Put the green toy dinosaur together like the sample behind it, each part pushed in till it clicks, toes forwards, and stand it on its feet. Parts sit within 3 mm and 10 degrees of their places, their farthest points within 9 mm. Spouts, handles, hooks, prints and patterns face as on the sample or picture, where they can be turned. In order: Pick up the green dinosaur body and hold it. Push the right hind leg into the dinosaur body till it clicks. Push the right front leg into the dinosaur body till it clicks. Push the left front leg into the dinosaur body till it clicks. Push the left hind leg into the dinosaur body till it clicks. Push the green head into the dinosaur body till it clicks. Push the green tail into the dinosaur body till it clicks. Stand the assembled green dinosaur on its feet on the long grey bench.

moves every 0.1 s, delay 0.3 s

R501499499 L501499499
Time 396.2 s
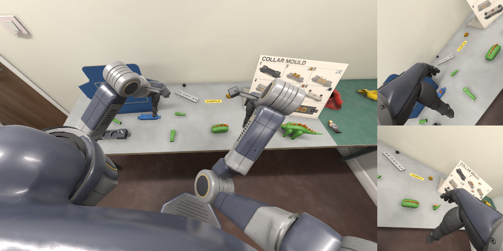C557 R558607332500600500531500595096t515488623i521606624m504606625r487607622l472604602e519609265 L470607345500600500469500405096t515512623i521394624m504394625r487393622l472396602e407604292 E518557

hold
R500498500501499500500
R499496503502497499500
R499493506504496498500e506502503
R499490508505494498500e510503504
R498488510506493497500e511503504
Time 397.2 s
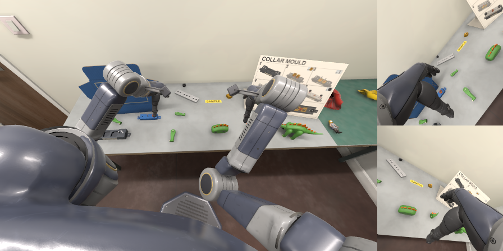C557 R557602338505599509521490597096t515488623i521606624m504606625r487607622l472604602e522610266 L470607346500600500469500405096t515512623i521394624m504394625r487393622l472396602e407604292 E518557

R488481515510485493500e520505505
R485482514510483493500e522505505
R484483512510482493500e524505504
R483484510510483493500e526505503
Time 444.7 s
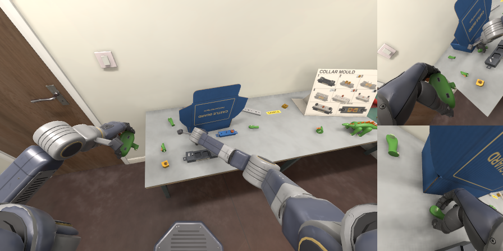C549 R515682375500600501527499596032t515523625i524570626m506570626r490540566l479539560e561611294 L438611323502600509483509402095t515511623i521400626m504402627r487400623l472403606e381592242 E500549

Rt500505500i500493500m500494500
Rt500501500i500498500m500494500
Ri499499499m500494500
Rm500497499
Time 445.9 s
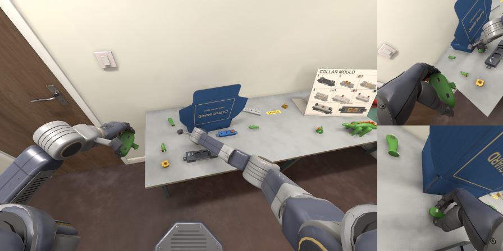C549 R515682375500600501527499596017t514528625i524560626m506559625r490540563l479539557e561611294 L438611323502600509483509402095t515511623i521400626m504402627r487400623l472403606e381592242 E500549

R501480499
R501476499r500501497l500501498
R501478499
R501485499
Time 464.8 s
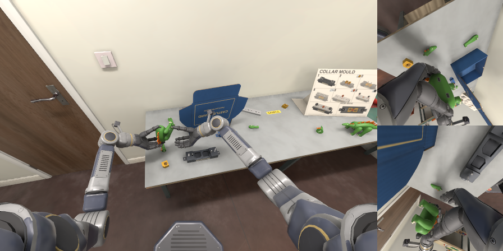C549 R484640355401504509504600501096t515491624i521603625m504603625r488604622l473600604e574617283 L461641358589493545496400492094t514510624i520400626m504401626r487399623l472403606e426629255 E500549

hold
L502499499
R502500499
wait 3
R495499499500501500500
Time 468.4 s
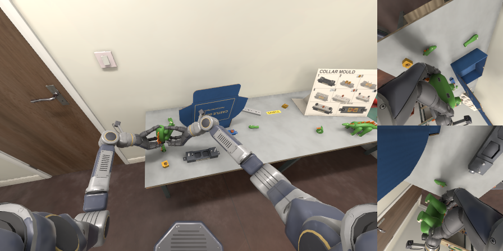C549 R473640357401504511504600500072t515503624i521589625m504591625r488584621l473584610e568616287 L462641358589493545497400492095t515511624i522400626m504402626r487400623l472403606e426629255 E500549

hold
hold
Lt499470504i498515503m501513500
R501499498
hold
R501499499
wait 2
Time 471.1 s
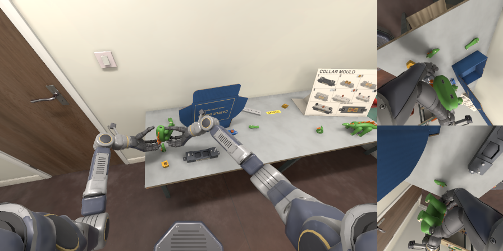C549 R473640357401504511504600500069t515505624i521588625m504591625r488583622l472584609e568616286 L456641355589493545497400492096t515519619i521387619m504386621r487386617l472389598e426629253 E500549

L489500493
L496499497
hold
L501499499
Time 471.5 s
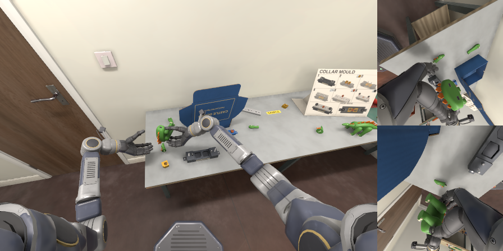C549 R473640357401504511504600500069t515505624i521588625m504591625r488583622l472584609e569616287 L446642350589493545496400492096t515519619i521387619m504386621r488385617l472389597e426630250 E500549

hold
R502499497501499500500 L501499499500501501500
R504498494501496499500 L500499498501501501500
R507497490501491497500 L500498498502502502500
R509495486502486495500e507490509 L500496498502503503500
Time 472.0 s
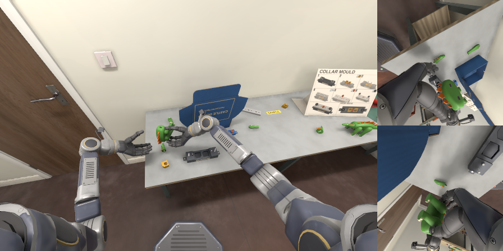C549 R473640357401504511504600500069t515505624i521588625m504591625r488583622l472584609e568616287 L445642349589493545497400492096t515519619i521387619m504386621r488385617l472389597e426630250 E500549

R510495483502484495500e507488511 L500495497503504505500
R511494483502483495500 L500495496504505506500
R511494482502482494500 L499495496504506506500
R511494481502482494500 L499495496505506506500e490496502
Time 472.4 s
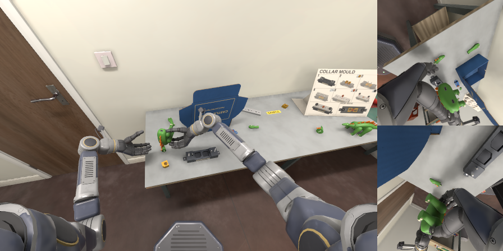C549 R476639351401510496509600503069t515505624i521588625m504591625r488583622l472585609e570614288 L445641349591496542500401490096t515519619i521387619m504386621r488385617l472389597e425629251 E500549

R510494481502482494500 L499494496505506507500e491496502
R510494482502483494500 L499494496505506507500
R510495482502483494500 L500494496505507507500
R510495482502482494500t500523498i500484499 L500494496505507507500
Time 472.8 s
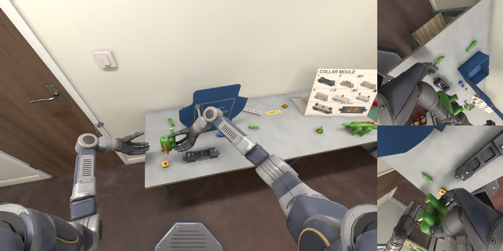C549 R481637343407519470517598509069t515505624i521588625m504591625r488583622l472585609e573609292 L444640347594502533508402483096t515519619i521387619m504386621r488385617l472389597e422628251 E500549

R510495481502482494500 L499494496505506507500
R510495481502482494500 L499494496504506506500
R510494481502482494500 L500494496504506506500
R509494481502483494500 L500494496505506507500
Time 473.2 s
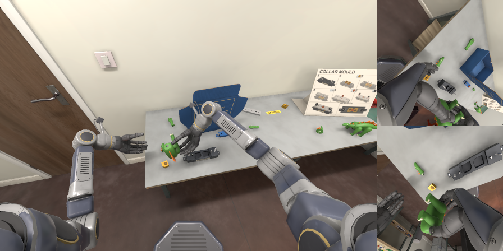C549 R486636334420529447522596518069t515505624i521588625m504591625r488583622l472585609e573604296 L444638346596511524517405474096t515519619i521387619m504386621r488385617l472389597e420627252 E500549

R509495482503483495500e499488509 L499494496505506507500
R510496483503482495500 L499494496505506507500
R510497486504482496500 L500494496505506506500
R509498488505483497500 L500494496505506506500
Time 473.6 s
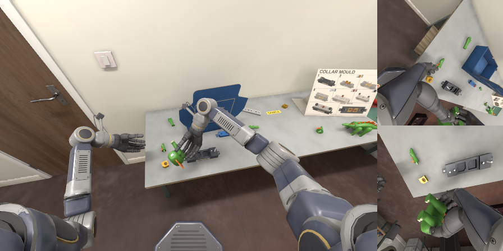C549 R491634325440537429525593528069t515505624i522588625m504591625r488583622l472585609e572600300 L443636344597519516524409466096t515519619i521387619m504386621r488385617l472389597e418626253 E500549

R509499489506483498500 L500494496505507507500
R509499491506482499500 L500494496505507507500
R509499492506482499500e503487506 L500494496505506507500
R509498491506483499500e506482508 L499494495504506507500
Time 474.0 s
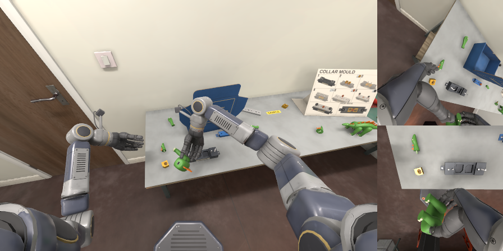C549 R496634319463546419521589540069t515505624i522588625m504591625r488583622l472585609e572596302 L443634342596528509529415457096t515519619i521387619m504386621r488385617l472389597e416626253 E500549

R510499491506483499500e505486505 L500494495504506506500
R510499490507483499500e503492503 L500494496505506506500
R510499490507483499500e503493502 L500494496505506507500
R509499490506482499500e504486505 L500494496505506507500
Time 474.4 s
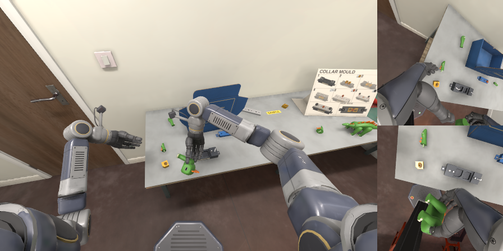C549 R501634316487554417510584553069t515505624i522588625m504591625r488583622l472585609e573591305 L442632341593538502533421448096t515519619i521387619m504386621r488385617l472389597e414624254 E500549

R509499490506482499500e505482506 L500494496505506507500
R509499490506483499500e505488503 L500494495505506506500
R510499490506483499500e504493501 L501494495505506506500
R510499490507483499500e504493501 L501494495504506507500
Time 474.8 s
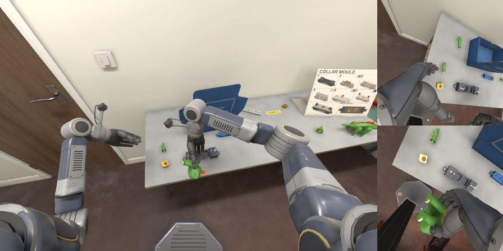C549 R506634312510562422496578562069t515505624i522588625m504591625r488583622l472585609e575586306 L442630339588547496535429439096t515519619i521387620m504386621r488385617l472389597e413623255 E500549

R510499490506483499500 L500494496504507507500
R510500490506483500500 L500494496505507507500
R508500492505486500500 L500495496504505505500
hold
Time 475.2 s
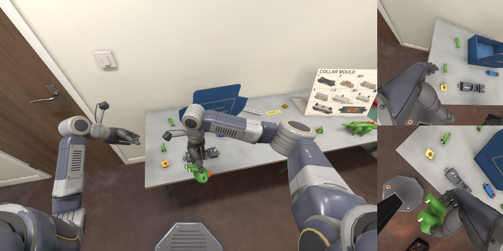C549 R511634308530569434480572566069t515505624i522588625m504591625r488583622l472585609e577582307 L442628337582556492536437431096t515519619i521387619m504386621r488385617l472389597e411623255 E500549

hold
hold
R505500498502493502500 L501497498502502503500
R509501496504485504500t502523498i498484499 L501495496504505506500
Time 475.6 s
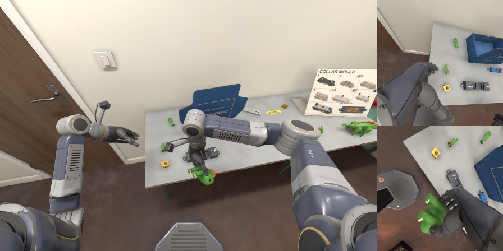C549 R513635307540572444469568566069t515505624i522588625m504591625r488583622l472585609e579581307 L441627336578561489535442426096t515519619i521387619m504386621r488385617l472389597e410622255 E500549

R511502495504482505500 L501494495505506507500
R512502496504483505500e517496493 L501494495505506507500
R512502497504483505500 L500494495505507507500
R511502497504483505500 L500494495505507506500e493496499
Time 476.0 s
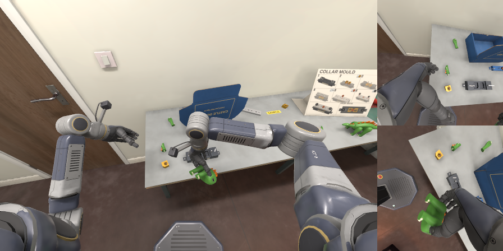C549 R516635306545576453457565563069t515505624i521588625m504591625r488583622l472585609e582581306 L441626335574566488535447422096t515519619i521387620m504386621r488385617l472389597e409621255 E500549

R511502496504483505500 L500494495505506506500
R511502496504483505500t500523498m501491499 L500494495505506507500
R512502496505482505500 L501494495505506507500
R512502496504482505500 L501495496505506507500
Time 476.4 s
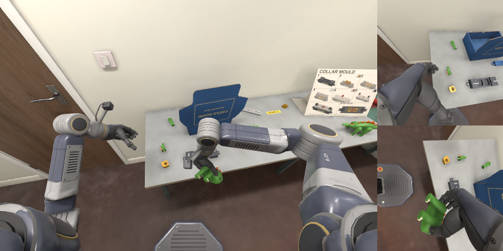C549 R521637306549582471437557553069t516505624i521588625m503591625r488583622l472585609e590580302 L440624334566574487531457415096t515519619i521387620m504386621r488385617l472389597e407620255 E500549

R512502497504483505500 L501495495504506507500
R512503497504483505500e523497481 L500494495504506506500
R512502497504483505500e522495480 L500494495505506506500
R512502497504483505500e522497478 L500495495505506507500
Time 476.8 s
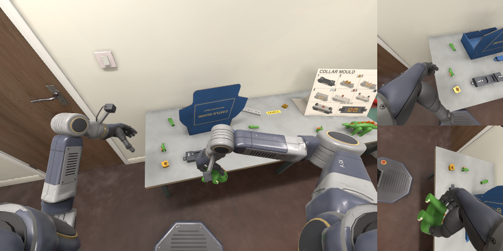C549 R526638305548587490420548536069t516505624i521588625m503591625r488583622l472585609e599580296 L440622332556582487527467410096t515519619i521387619m504386621r488385617l472389597e406619254 E500549

R512503497504483505500t499523498i500484499e521497477 L500495495505506507500
R512503498503483505500 L500494495505507506500
R513504502502483506500 L500495495505507506500
R513505505500482506500 L500495495504506507500
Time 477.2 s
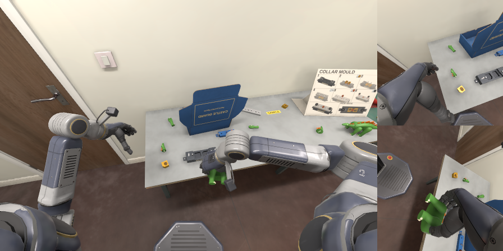C549 R531640305541591507410540516069t516505624i521588625m503591625r488583622l472585609e608579287 L439620331546588488522476405096t515519619i521387620m504386621r488385617l472389597e404619254 E500549

R513505508499482506500 L500495495504506507500
R513506510498483506500 L500495495505506507500
R513507510498483506500 L500495495505506506500
R512507510498482506500 L500495494505506506500
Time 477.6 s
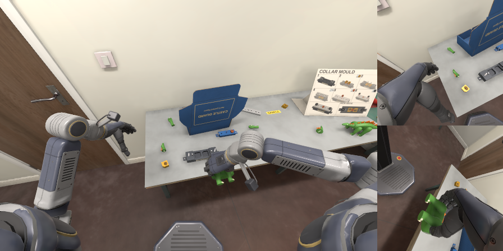C549 R536642307529594518405531492069t514505624i521588625m504591625r488583622l472585609e616577276 L439618329535593490514484402096t515519619i521387619m504386621r488385617l472389597e403618253 E500549

R512506510498482506500 L500495494505506507500
R513506510498482506500 L500495495505506507500
R513507510498482506500 L500495495504506506500
R512507510498482506500e496504506 L500495494504506506500
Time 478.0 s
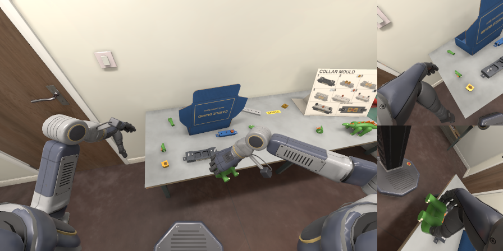C549 R541646312515597521408522466069t514505624i521588625m504591625r488583622l472585609e618578271 L438616327525597495506493400096t515519619i521387620m504386621r488385617l472389597e402618252 E500549

R512506510498482506500t501523498 L500495494505506507500
R513506511498482506500 L499495495505506507500e495497496
R512507511498482506500 L500495495504506506500
R512507511499483506500 L500496495504506506500
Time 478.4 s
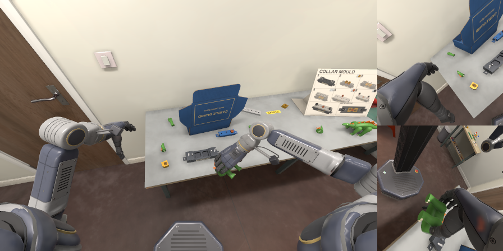C549 R546649317500598519420511442069t514505624i521588625m504591625r488583622l472585609e617581271 L438614325515599500497500400096t515519619i521387620m504386621r488385617l472389597e401617250 E500549

R512507510498483505500 L500497495504505505500
R512506509498484505500 L500497495503504504500
R509505508499488504500t502523498 L500497497502503503500
R506503505499492503500e493498511 L499498498502502502500
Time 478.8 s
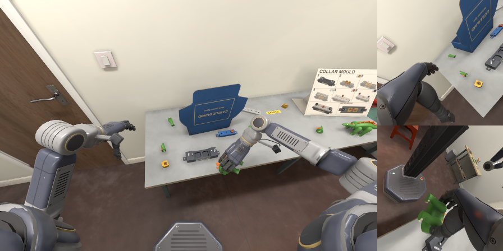C549 R551652322486598514437502422069t514505624i521588625m504591625r488583622l472585609e614584276 L438612324505600506487506401096t515519619i521387619m504386621r488385617l472389597e400616249 E500549

R503501502500495501500 L499499498501501501500
hold
hold
hold
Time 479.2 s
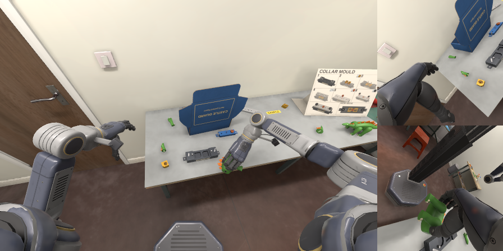C549 R555655325478597509451497413069t515505624i521588625m504591625r488583622l472585609e610585282 L437611323501600509483509402096t515519619i521387620m504386621r488385617l472389597e400616247 E500549

B500498501
B502492504
B504483509
B505475513
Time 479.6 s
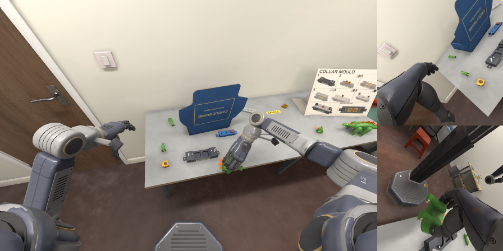C549 R555655325478597509452497412069t515505624i521588625m504591625r488583622l472585609e609584282 L437611323501600509483509402096t515519619i521387620m504386621r488385617l472389597e400616247 E500549

B506467517
B508460521
R501499498 B510453525
L501499499 B512447527
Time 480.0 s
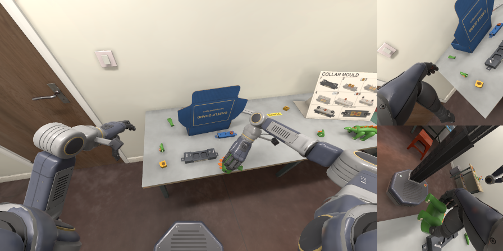C549 R555654326479597509452497412069t515505624i521588625m504591625r488583622l472585609e609584281 L438612323501600509483509402096t515519619i521387619m504386621r488385617l472389597e399616248 E500549

B513443530
B514440532
B515437534
B515434535
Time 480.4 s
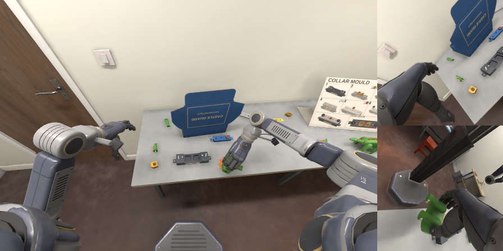C549 R555654326478597509452498412069t515505624i521588625m504591625r488583622l472585609e607584281 L438611323501600509483509402096t515519619i521387620m504386621r488385617l472389597e397616248 E500549

B515434535
B515435534
B514436533
B513439532
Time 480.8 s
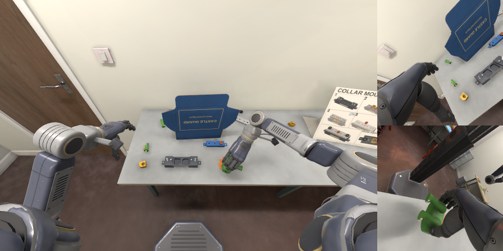C549 R555654325478597509452497412069t515505624i521588625m504591625r488583622l472585609e607584280 L437611323501600509483509402096t515519619i521387620m504386621r488385617l472389597e396616248 E500549

B513443531
B512447528
B510452525
B509459522
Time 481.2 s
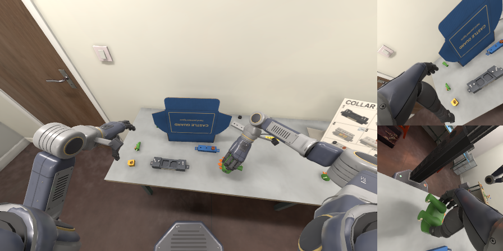C549 R554655325478597509452497412069t515505624i521588625m504591625r488583622l472585609e606584280 L437611323501600509483509402096t515519619i521387619m504386621r488385617l472389597e396616248 E500549

R499498499500500500500 B508467518
R498498499 B505475513
B503483509
B502491505
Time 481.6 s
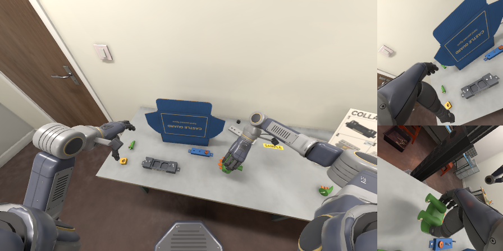C549 R554655325478597509452497412069t515505624i521588625m504591625r488583622l472585609e607584281 L437611323501600509483509402096t515519619i521387620m504386621r488385617l472389597e397616247 E500549

hold
hold
hold
hold
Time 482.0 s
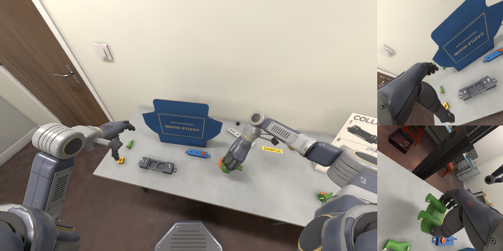C549 R554654325478597509452497412069t515505624i521588625m504591625r488583622l472585609e608584282 L437611323501600509483509402096t515519619i521387619m504386621r488385617l472389597e399616247 E500549

hold
R500495509
R499492520
R498499530
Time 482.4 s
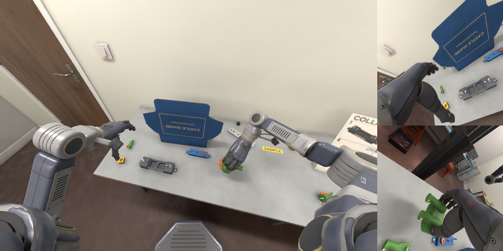C549 R555654325478597509452497412069t515505624i521588625m504591625r488583622l472585609e610584282 L438611323501600509483509402096t515519619i521387620m504386621r488385617l472389597e400616247 E500549

R498510536500500501500e471501529
R498517530e471503526
R499518519
R500511508
